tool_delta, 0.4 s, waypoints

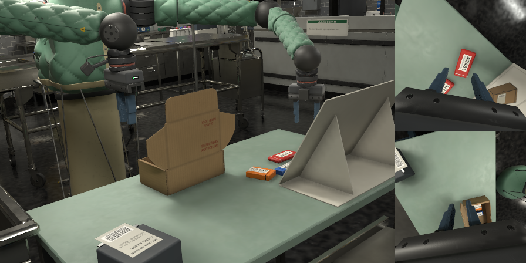R -189 261 1034, -1 100 1, -64 -1 77, 26. L 347 404 1423, -1 100 0, 89 0 -46, 55. Base. Camera 504, -2 28 96, 100 6 0

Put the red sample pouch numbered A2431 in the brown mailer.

R500500500500500500500 L511515537500501504500 B500500500
